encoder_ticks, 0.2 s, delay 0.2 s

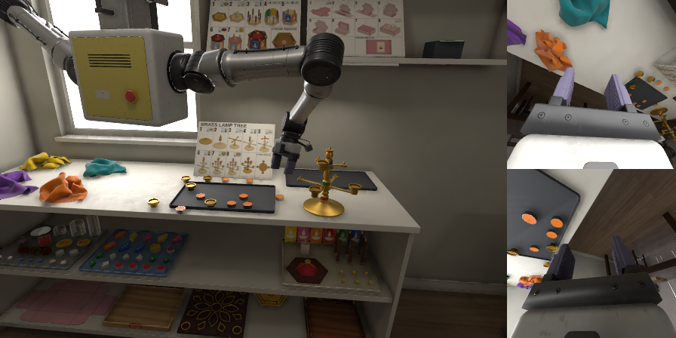R joints 45 103 -88 128 85 -59 -123, 188 -471 201, -22 14 -97, -56 -83 0, 62. L joints 7 126 -30 134 106 -52 -117, 290 460 382, 0 0 -100, 60 -80 0, 52. Torso joints 581. Base. Camera -802 -692 570, 89 30 -35, 32 -95 1
2558,3223,1047,3509,3013,1378,653,62,2133,3480,1703,3569,3251,1455,720,52,581,0,0,2048

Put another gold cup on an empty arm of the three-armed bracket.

2506,3028,1041,3584,2795,1299,760,62,2133,3480,1702,3569,3251,1456,719,52,581,0,0,2048
